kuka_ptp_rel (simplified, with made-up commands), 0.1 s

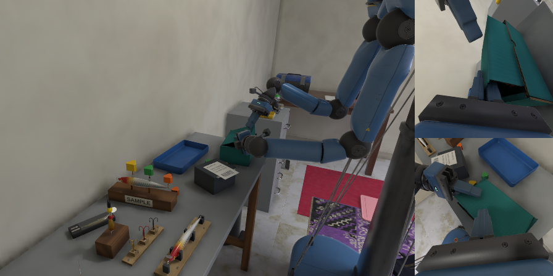R joints -18 9 106 26 -84 142, 535 39 996, 32 54 -78, 87 -50 0, 0. L joints 10 0 88 74 -64 22, 560 116 947, 57 -78 -26, -39 2 -92, 9. Torso joints 757. Base. Camera 262 1199 1402, 35 -86 -38, -92 -40 4

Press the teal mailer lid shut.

L: GRIP(7.4)
